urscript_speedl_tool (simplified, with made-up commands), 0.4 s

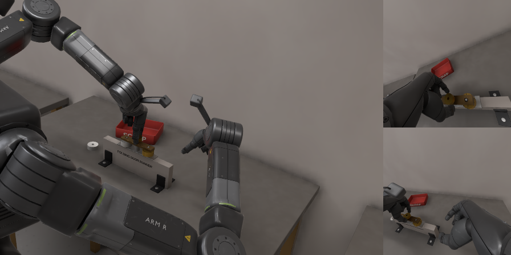R 57 597 1005, -56 74 36, 54 0 84, 20, tips 15 23 124, 15 71 126, 6 44 74, -10 40 66, -21 39 60. L -97 656 1138, 0 100 0, -11 0 -99, 18, tips 14 -23 124, 16 -69 125, 7 -43 70, -10 -40 62, -21 -39 56. Base. Camera 787, 5 47 88, 100 -10 0

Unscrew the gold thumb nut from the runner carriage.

right: speedl(in_tool([0.001, 0.000, 0.001, 0.00, 0.00, 0.00]), a=5)
right: rq_move(202)
right: set_thumb([0.000, 0.000, 0.000])
right: set_index([0.000, 0.000, 0.000])
right: set_middle([0.000, 0.000, 0.000])
right: set_ring([0.000, 0.000, 0.000])
right: set_little([0.000, 0.000, 0.000])
left: speedl(in_tool([-0.001, 0.001, 0.002, 0.00, -0.01, 2.02]), a=5)
left: rq_move(219)
left: set_thumb([0.002, -0.013, 0.000])
left: set_index([-0.001, 0.007, 0.000])
left: set_middle([-0.001, 0.001, 0.006])
left: set_ring([0.000, 0.001, 0.008])
left: set_little([-0.001, 0.000, 0.007])
set_base([0.000, 0.000, 0.000])
